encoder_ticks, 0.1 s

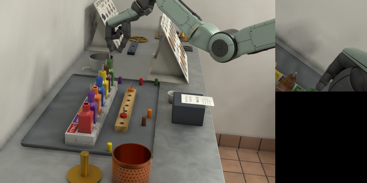R joints 35 55 64 22 -84 -31, 763 -372 197, 6 -1 -100, 100 -1 6, 4, tips 19 40 149, 22 71 151, 8 54 78, -14 51 69. Torso joints 679. Base. Camera 567 943 594, 7 -91 -40, -99 -10 6
2451,2668,2779,2295,1088,1701,4,19,40,149,22,71,151,8,54,78,-14,51,69,679,0,0,2048

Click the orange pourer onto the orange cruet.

2470,2596,2894,2305,1039,1703,11,20,35,149,21,77,150,8,53,87,-14,50,75,679,0,0,2048
